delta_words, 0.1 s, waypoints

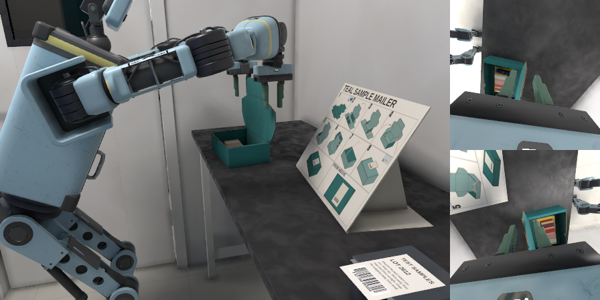R 142 197 1093, 0 100 -1, -96 0 -27, 35. L 60 198 1380, 0 100 -1, 96 0 28, 35. Base. Camera 1235, -1 30 95, 100 5 0

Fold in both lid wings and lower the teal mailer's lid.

R left 1 down 27 tipaway 0 close 35 L left 1 down 25 tipaway 0 close 34 B500501500
